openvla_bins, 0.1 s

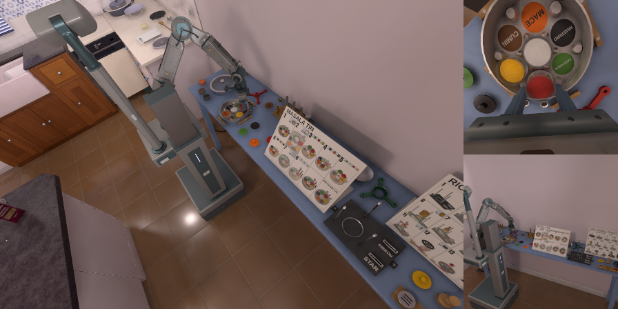R 78 -315 1340, 18 55 82, -7 -82 56, 52. Base. Camera 993, -18 -55 -82

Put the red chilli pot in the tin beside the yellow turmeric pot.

129 130 132 128 128 128 96 128 128 128
